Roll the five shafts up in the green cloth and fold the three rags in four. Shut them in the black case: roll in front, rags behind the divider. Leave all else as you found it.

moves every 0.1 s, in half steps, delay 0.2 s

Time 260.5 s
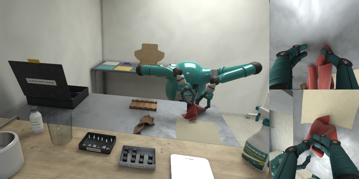C520 R602625530545584471412548503000t500492645i512505647m488506645e514585589 L631648555469595497551514415037t500528646i512474646m488474647e720567561

hold
L506492501
L507478499
L506474495503498500500
L504484492502496499500t500499500
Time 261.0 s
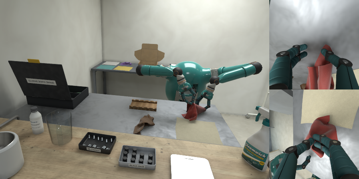C520 R602625530545584471412548503000t500492645i512505647m488506645e514585589 L632647555470595498552514416038t500528646i512474646m488474647e721566562

L500490487501492492500
L499494483502488486500e469480493
L497496480505484481500
L496498475506480478500
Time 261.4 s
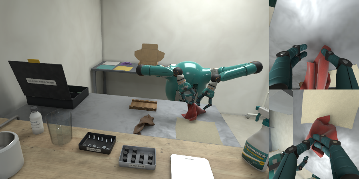C520 R602625530545584471412548503000t500492645i512505647m488506645e514585589 L633644553474596498556513418037t500528646i512474646m488474647e718564561

L495500474504478476500
L495498474504478476500
L496498478504480479500
L498500481505484483500
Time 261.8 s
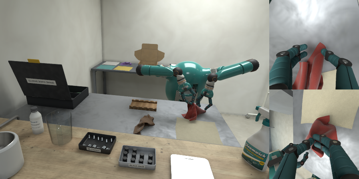C520 R602625530545584471412548503000t500492645i512505647m488506645e514585589 L632643549487599498567507426037t500528646i512474646m488473647e710561559

L500500490503490490500
hold
L500500500
hold
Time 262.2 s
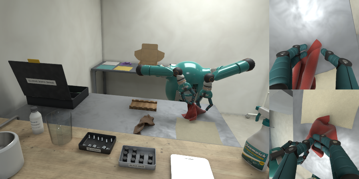C520 R602625530545584471412548503000t500492645i512505647m488506645e514585589 L632643545500600500576500435037t500528646i512474646m488473647e702560557

hold
L499506496500512500500
L498510494500522500500
L497514492500526500500
L497514492500526500500
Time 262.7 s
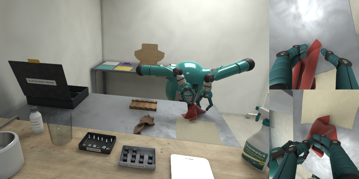C520 R602625530545584471412548503000t500492645i512505647m488506645e514585589 L632644544500600500572500431037t500528646i512474646m488473647e702561556

L498514494500522500500
L500514497500516500500
L499514498500510500500
L499514498500506500500
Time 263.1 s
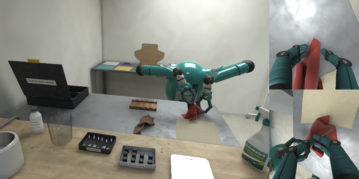C520 R602625530545584471412548503000t500492645i512505647m488506645e514585589 L631647543500600500559500419037t500528646i512474646m488473647e701564555

L500512500500504500500
L500510500500504500500
L500506500
hold
